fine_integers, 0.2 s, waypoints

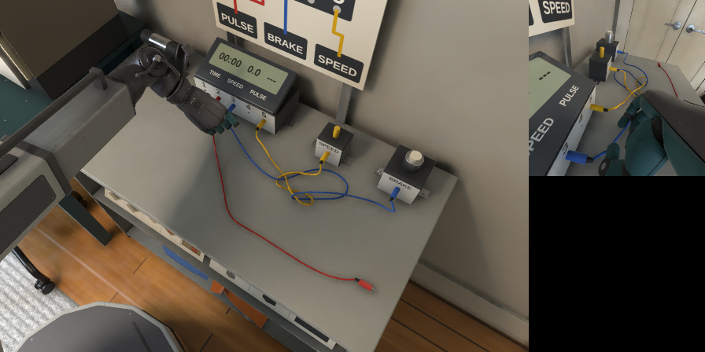R 736 229 67, 44 10 -89, 17 -99 -3, 10, tips 18 27 104, 18 68 105, 6 36 86, -9 32 78, -18 32 70. Base. Camera 456 -329 827, 29 42 -86, 79 -61 -3
73563,22911,6743,-29841,-2376,-7010,988,1768,2734,10373,1763,6849,10545,631,3596,8617,-891,3170,7850,-1831,3238,7009,0,0,0

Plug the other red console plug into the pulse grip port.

72856,12117,7743,-30256,1959,-7259,941,1764,2729,10374,1811,6837,10466,644,3571,8641,-912,3153,7748,-1797,3242,7019,38,17,-2
